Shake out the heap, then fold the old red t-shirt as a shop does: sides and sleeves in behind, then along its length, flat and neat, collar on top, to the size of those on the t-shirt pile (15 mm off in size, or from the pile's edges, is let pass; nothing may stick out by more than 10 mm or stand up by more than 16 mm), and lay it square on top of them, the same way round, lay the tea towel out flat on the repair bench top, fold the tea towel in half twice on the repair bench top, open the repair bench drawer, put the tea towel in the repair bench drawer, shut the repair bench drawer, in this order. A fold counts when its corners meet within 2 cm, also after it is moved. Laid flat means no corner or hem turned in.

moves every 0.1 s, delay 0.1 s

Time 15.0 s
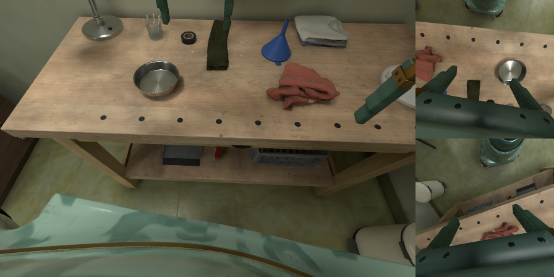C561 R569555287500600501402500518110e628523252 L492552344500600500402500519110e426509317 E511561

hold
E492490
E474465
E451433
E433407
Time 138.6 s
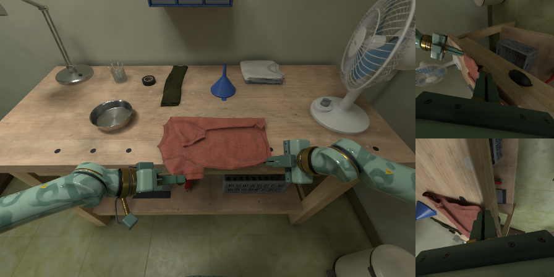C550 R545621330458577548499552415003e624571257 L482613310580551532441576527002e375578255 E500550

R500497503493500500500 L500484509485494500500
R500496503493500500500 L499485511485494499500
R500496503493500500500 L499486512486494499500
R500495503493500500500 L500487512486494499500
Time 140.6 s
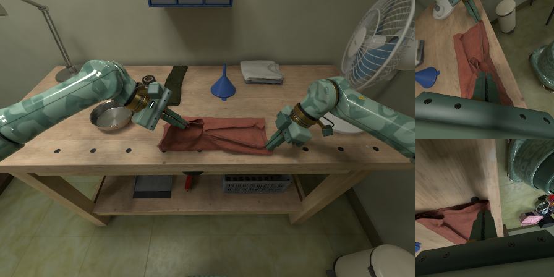C550 R545615340458591497500497400003e611566281 L482595343568573509459548423002e391563288 E500550

R500501504496500499500 L499508518495495500500
R500501504496500499500 L499509518495495501500
R500502504496500499500 L500510518496495501500
R501502504496500499500 L500511517496495500500
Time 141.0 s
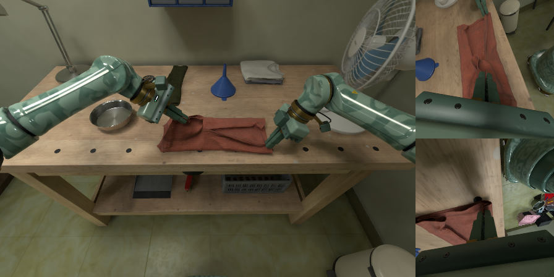C550 R545616342459591492500491400003e608565284 L481598351567574508464542417002e396563292 E500550

R501501504496500499500 L500511516495495500500
R500501504496500499500 L500512515495495501500
R500502503496500499500 L500512514495495501500
R500503502495500499500 L500513512494494501500
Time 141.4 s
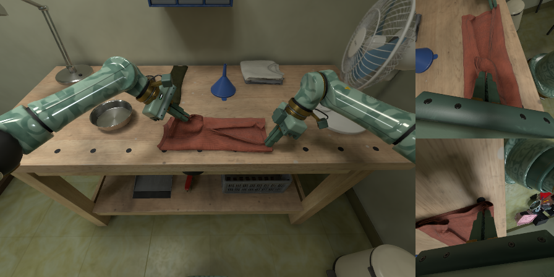C550 R545617344460591486500485401003e604564288 L482604358566575507470535411002e402564295 E500550

R500503503495500499500 L499514512494494501500
R500503503495500499500 L499516511494494501500
R501504503495500499500 L500517510494494501500
R500503502496500499500 L500517509495494500500
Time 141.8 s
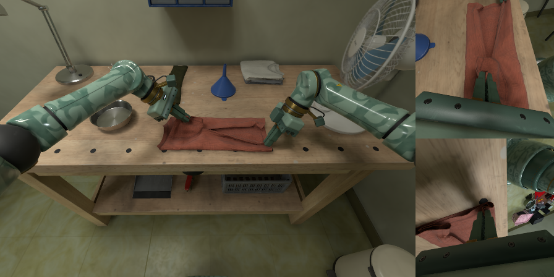C550 R545618345461590480500478402003e600564291 L481609363565576506477527407002e408565298 E500550

R500503501497500499500 L500514507496495500500
R500502501497500499500 L500510505497497501500
L500505502498498501500
hold
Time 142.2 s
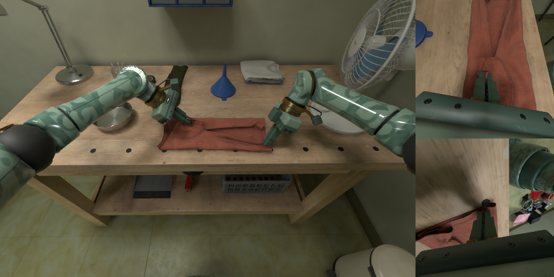C550 R545620346462589474500472404003e597563294 L482616366564577505483520403002e414567299 E500550

R500500499
hold
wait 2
R500499499
R500499498 L500500498
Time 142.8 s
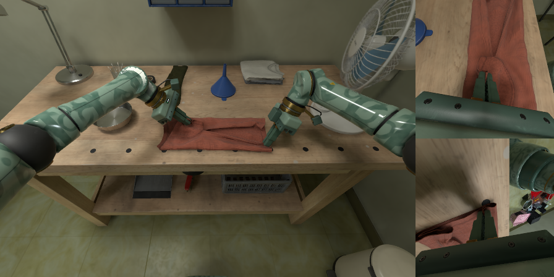C550 R545620346462589474500472404003e596563294 L482616366564577505484520403002e414567299 E500550

R500499497 L500500496
R500499496 L500500495
R500499496500500501500 L499501495
R500499496 L500501495
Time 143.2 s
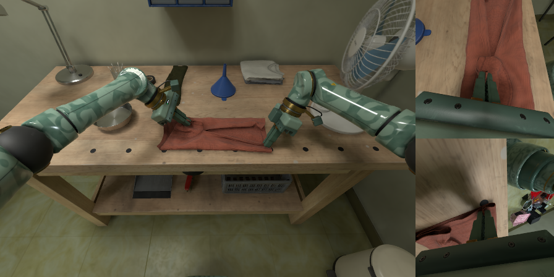C550 R545620345462589475500472404003e597563293 L482617365564577505484520403002e413567299 E500550

R500499496 L500500495
R500499496 L500500495500501500500
R500499497 L500501495
R500499498
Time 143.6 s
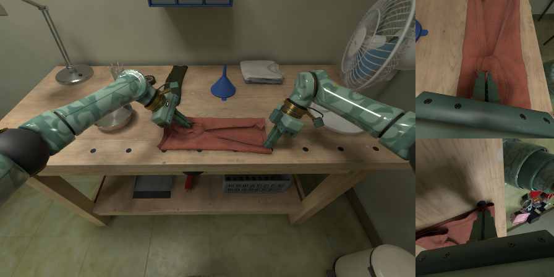C550 R545620343461589475500472404003e599564292 L482617363564577504483520403002e411568298 E500550

hold
L500499499
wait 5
L500499499
hold
hold
R500500499501500500500 L500499502
L499499504500499500500
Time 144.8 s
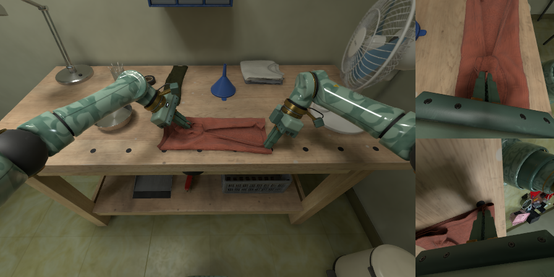C550 R545619343461589475500472404003e599564292 L482617362564577504483520403002e410568297 E500550

R500499500 L499499505
R500499501500500499509 L499500505500499500510
L500500504500500500504
R500500501500499500510 L500499504500500500506
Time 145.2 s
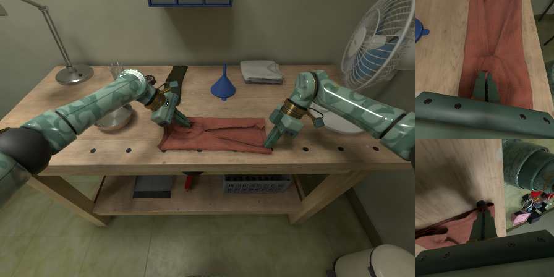C550 R545619343462589475499473404004e599564292 L481617365564577505484520403002e412568298 E500550

R500500501500499500505
R500499501500500500497 L500499502501500500506
R499499502
R499499502501500500504 L500500502500500500504
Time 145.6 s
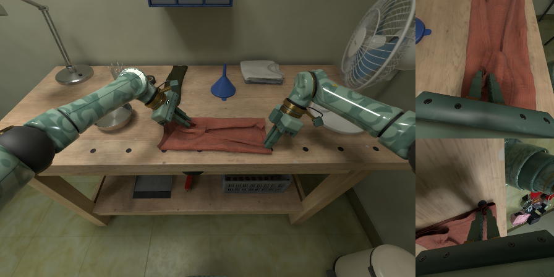C550 R545620344462589475500473404011e598564293 L481617366564577505484520403013e413567299 E500550

R500499502 L500499502
R501499502 L499498502
R502497503 L498497502
R503494504500500500503 L496495503500500500503
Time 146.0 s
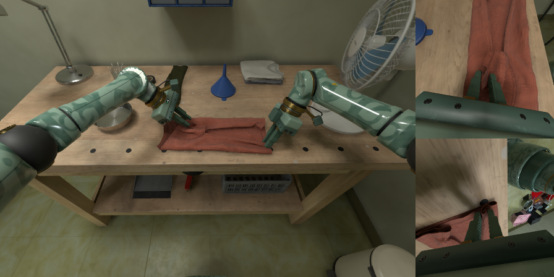C550 R545619345462589476500474404015e598563293 L481617367564577505484520403017e414567299 E500550

R504492504 L495493503
R504491504 L494492503
R504490503 L493492502
R503490502501499500504 L493491501501501500503
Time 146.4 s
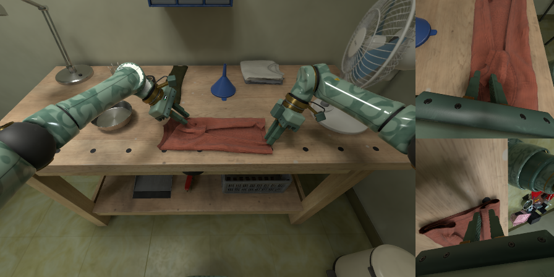C550 R547616347462589476500474404018e597561294 L479614369564577505484520403020e414566300 E500550

R502490501504495500500 L492491500504506503500
R501490501508491499500 L491492499508511506500
R500490501511489499500 L491491497509514507500
R500490501511488499500 L491491496509515507500
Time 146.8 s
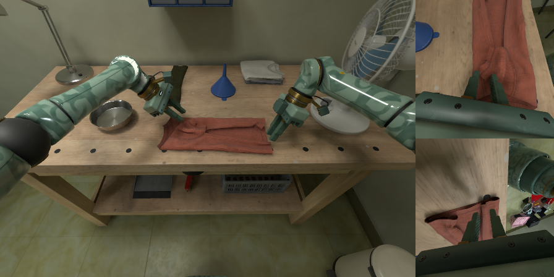C550 R548612348464591479507480402022e599559294 L476611369561579505475525407023e412563300 E500550

R500489501511488500500 L491490496510515507500
R500488501511488500504 L490490495510515507504
R501488501511488499500 L489489494509514508500
R500487500511488499504 L488488493509514508500
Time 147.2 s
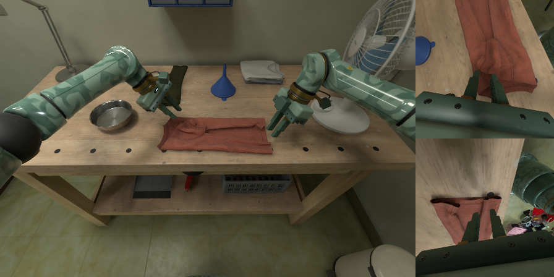C550 R548608349468594489524497403024e603557292 L472607367553585504452534419025e410560300 E500550

R500486500511488500500 L488487493509515507500
R499486501511488500500 L488487492509515507500
R499486501510489499500 L487486491509514507500
R499485501510489499500 L487486491509515507503
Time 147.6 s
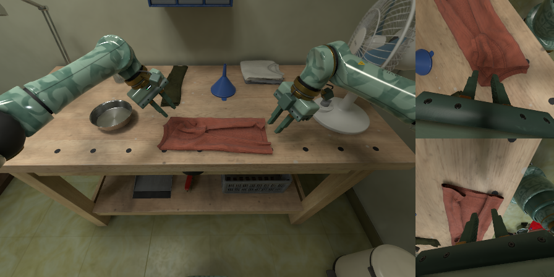C550 R548602349470595499542512410028e607554290 L466602364544590506432538438027e405557299 E500550

R499483500511488500500 L486485490509515507500
R499484500510489500503 L487486490509513507500
R499490500506493500500 L492491493505508504500
hold
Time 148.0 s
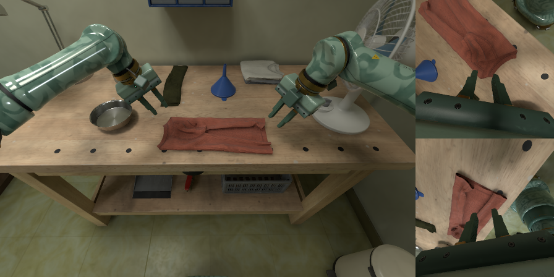C550 R547595349470595509556525421031e610551288 L460595360536593510416537459030e398554296 E500550

L500500500500501500500
hold
hold
L500499499
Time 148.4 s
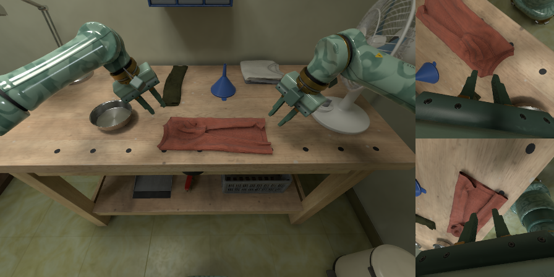C550 R547595350470595510558527423031e610551288 L460595360535593510415537463030e398554296 E500550

L501501500500499501494
L509507501499500504500
L517514501498500506492
L521517502498500507500
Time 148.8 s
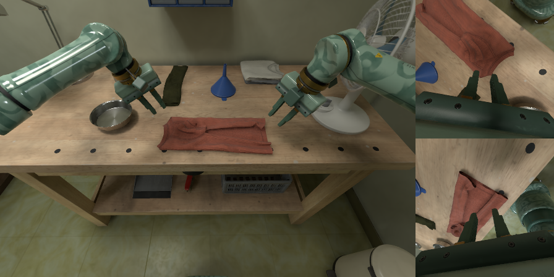C550 R547595350470595510558527423031e610551288 L461596360533594510414534462024e400554297 E500550

L521518502499500508494
L521518502499500508500
L521518502499500508496
L520517502498500508500
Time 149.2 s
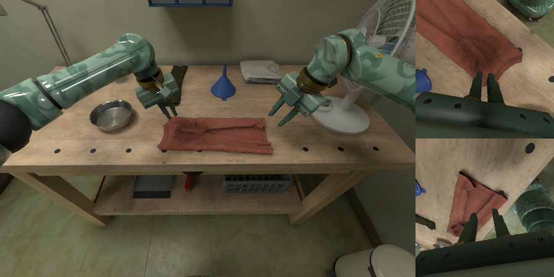C550 R547595350470595510558526423031e610551288 L470604361522597507411523461012e411555302 E500550

L519516502498500508500
L512509501
hold
R499499499 L499499499501500500500
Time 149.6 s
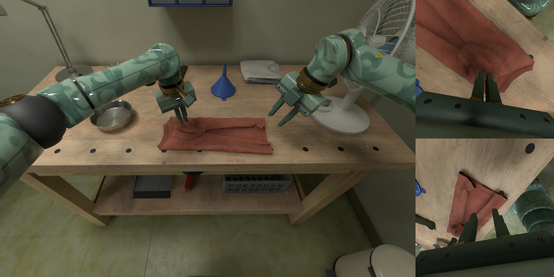C550 R547595350470595510558526423031e610551288 L478611362512599504409513461005e423555305 E500550

hold
hold
L501500500
L500502500
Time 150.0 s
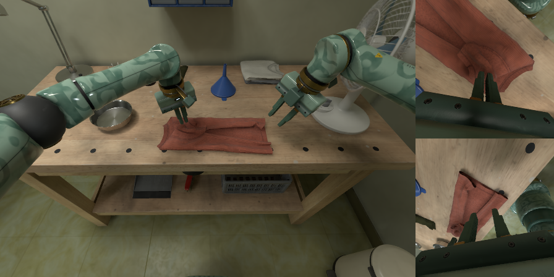C550 R547595350470595510558527423031e610551288 L478611362512599505409513461005e422556305 E500550

L500504500
L501505500
L501505500
L500505499
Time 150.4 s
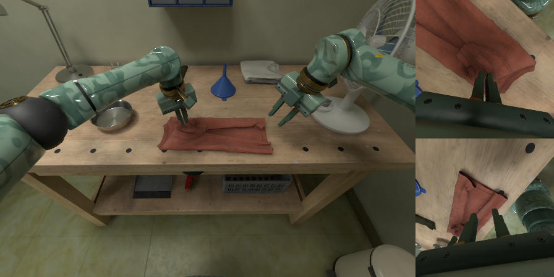C550 R547595350470595510558526423031e610551288 L478612362512599505409513461005e423556305 E500550

L500505499
L500505500
L501505500
L501505500
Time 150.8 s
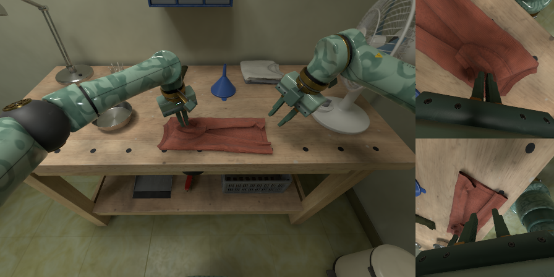C550 R547595350470595510558527423031e610551288 L478615362512599505409513461005e424558305 E500550

L500505500
L500505500
L501505500500501500500
L501505500
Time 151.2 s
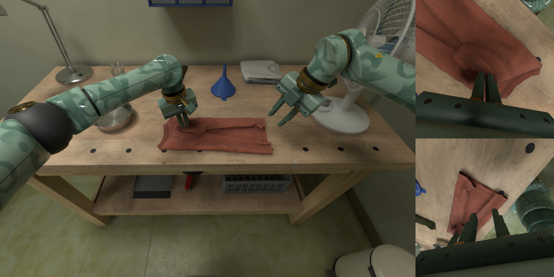C550 R547595350470595510558527423031e610551288 L478617362512599505409513461005e424559305 E500550

L501505500
L500505500
L500503500
L500501500
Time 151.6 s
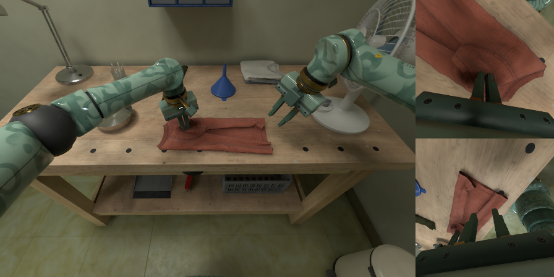C550 R547595350470595510558527423031e610551288 L479620363512599505409513462005e426560304 E500550

hold
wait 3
L501499502
L502499504
L503499505
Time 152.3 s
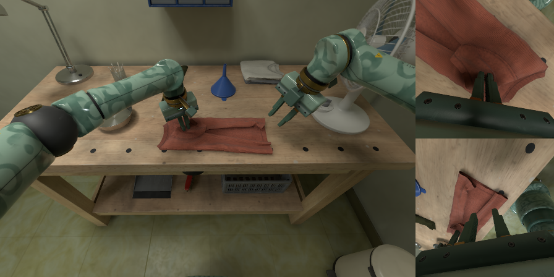C550 R547595350470595510558527423031e610551288 L479620363512599505409513462005e426560305 E500550

L503500505
L502500504
L502499504
L502499504
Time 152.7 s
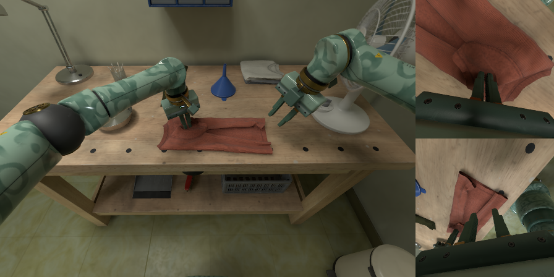C550 R547595350470595510558526423031e610551288 L480620365512599505409513462005e430560305 E500550

L502500503
L501500503
L501499503500500500503
L501496502
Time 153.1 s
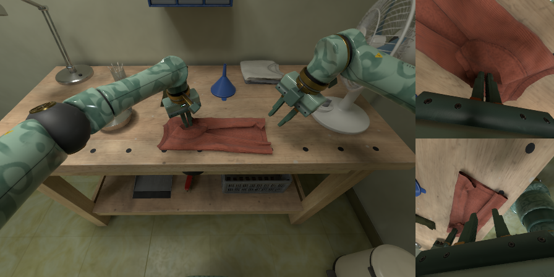C550 R547595350470595510558527423031e610551288 L481620367512599505409513462005e432559305 E500550

L500493502500499500503
L500488502
L501484502500500500503
L500484500
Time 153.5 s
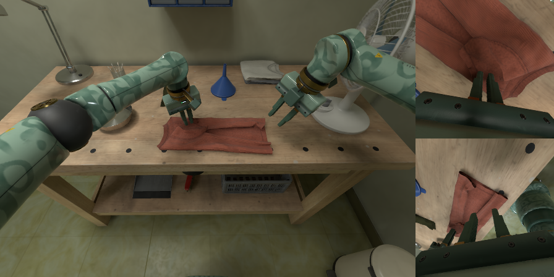C550 R547595350470595510558526423031e610551288 L481618368512599505409513461009e433558306 E500550

L497485498500500500505
L493486495
L489486492500500500504
L485487489
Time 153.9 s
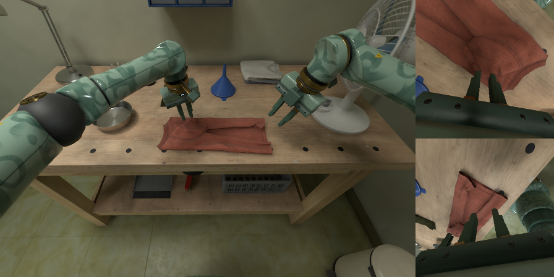C550 R547595350470595510558527423031e610551288 L480611368512599505409513461017e430555306 E500550

L481487485500500500504
L478487482
L474487480500500500504
L471487477e461492488
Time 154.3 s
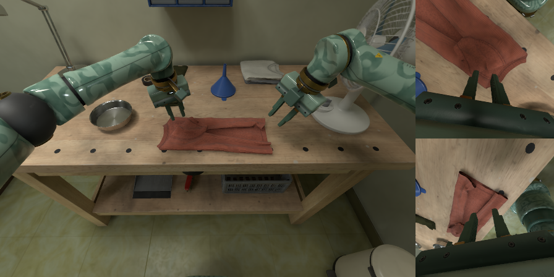C550 R547595350470595510558527423031e610551288 L472605362512599506409513461025e417554304 E500550

L471489477e463491487
L482493485
hold
L500499499
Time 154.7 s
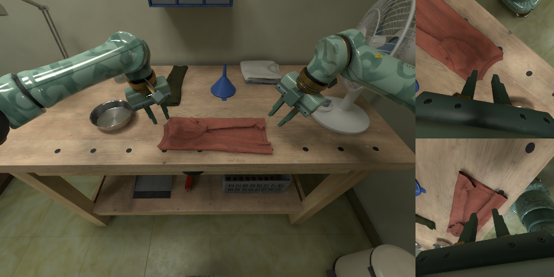C550 R547595350470595510558527423031e610551288 L462601354512599506409514461029e403551300 E500550

L500500500
hold
hold
hold
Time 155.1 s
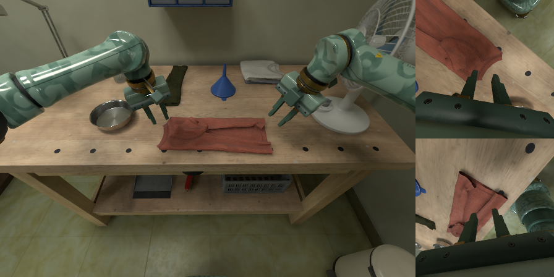C550 R547595350470595510558527423031e610551288 L461601354512599505409513461029e403551300 E500550

L500499499
L501499497 B502501500
L501499496 B504501500
L501500496 B505501500
L502500494 B506502500
